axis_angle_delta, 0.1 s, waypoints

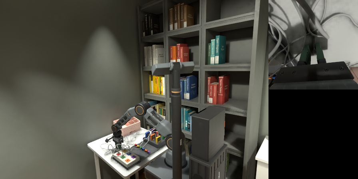R 558 138 21, 0 0 -100, 100 -2 0, 19. Base. Camera -495 832 762, 74 -65 -18, -67 -74 -6

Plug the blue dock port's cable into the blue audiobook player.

position: 0.1 -0.1 0.1; rotation: 0.02 0.08 -1.00 0.5
base: 0.0 0.0 0.0
